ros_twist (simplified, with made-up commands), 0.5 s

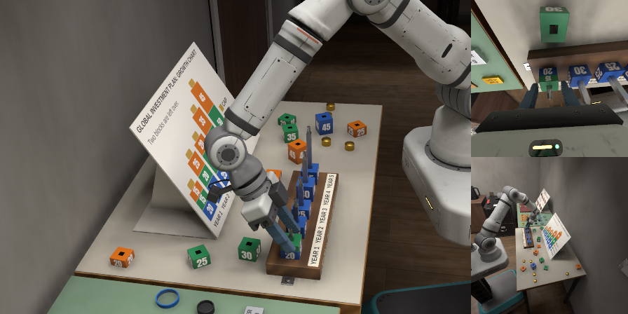R 484 233 70, -47 15 -87, -32 -95 1, 46. Base. Camera 594 1162 861, -2 -84 -54, -99 8 -8

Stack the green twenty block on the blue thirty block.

twist: {linear: {x: -0.006, y: -0.051, z: 0.178}, angular: {x: 0.00, y: 0.00, z: -0.04}}
gripper: {position: 0.046}
cmd_vel: {linear: {x: 0.000, y: 0.000}, angular: {z: 0.000}}
